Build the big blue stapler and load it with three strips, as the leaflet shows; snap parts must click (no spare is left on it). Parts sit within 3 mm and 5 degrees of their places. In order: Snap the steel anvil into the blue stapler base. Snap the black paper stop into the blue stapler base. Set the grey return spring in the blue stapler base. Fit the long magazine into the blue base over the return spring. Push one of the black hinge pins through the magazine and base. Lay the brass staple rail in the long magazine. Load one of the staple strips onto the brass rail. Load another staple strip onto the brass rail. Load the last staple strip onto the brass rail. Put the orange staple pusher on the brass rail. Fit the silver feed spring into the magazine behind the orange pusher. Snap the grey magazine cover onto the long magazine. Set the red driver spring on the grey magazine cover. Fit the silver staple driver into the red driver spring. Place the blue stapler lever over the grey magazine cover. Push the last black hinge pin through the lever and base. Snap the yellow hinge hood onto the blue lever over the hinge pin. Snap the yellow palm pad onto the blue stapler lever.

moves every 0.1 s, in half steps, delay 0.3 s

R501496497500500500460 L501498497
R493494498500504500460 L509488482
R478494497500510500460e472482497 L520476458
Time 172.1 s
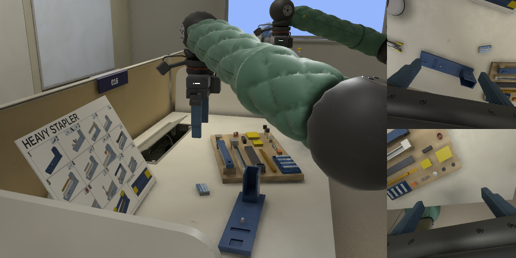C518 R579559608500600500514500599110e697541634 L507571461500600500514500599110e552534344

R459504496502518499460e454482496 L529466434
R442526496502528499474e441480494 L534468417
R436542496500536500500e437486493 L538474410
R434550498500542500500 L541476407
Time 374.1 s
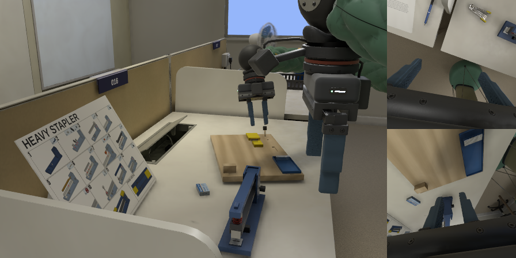C518 R554590539510589455599490502030e655556630 L546556367500600500514500599110e609544267

R526500599480490498500
R525502597480488498500
R525504597480488498500
R526506593482490497500
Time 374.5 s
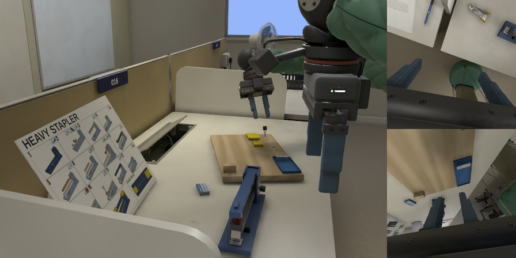C518 R559590563516579441599489513030e672561634 L546556367500600500514500599110e609544267

R527510596482490497500e515506501
R525512597482490497500e506504500
R524518595485492499500e500506500
R523524591487492498500
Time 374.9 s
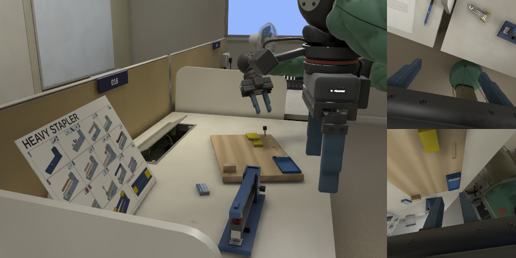C518 R564591581521570432597490521030e677563635 L546556367500600500514500599110e609544267

R520528580489492499500
R517534564491494499500
R512536542
R507532521497498499500
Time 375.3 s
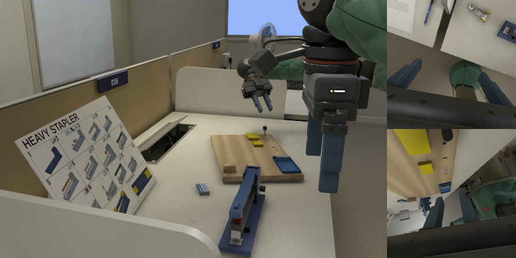C518 R570597604527560425595493529030e681565635 L546555367500600500514500599110e609544267

R504518507
hold
hold
hold
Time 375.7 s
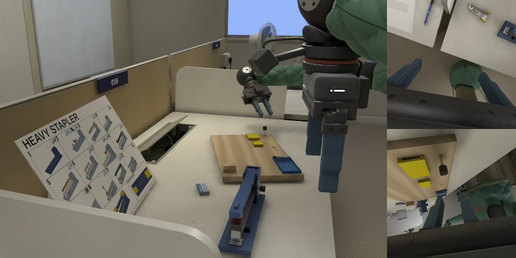C518 R572604613530557423595493531030e681567635 L546555367500600500514500599110e609545267

hold
hold
R500496494
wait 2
R501496497
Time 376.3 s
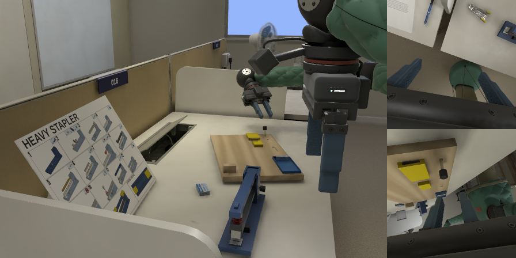C518 R572605613530557423595493531030e681567635 L546555367500600500514500599110e609544267

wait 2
R501512497499498503500
R501532497
R502540499
R502536499
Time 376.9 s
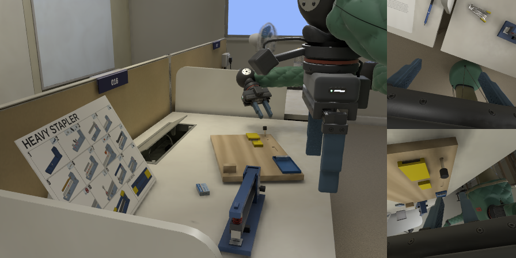C518 R572605612530557423595493531030e681567635 L546555367500600500514500599110e609544267

R501528497
R501518497501500502500
R501510497
R502506499
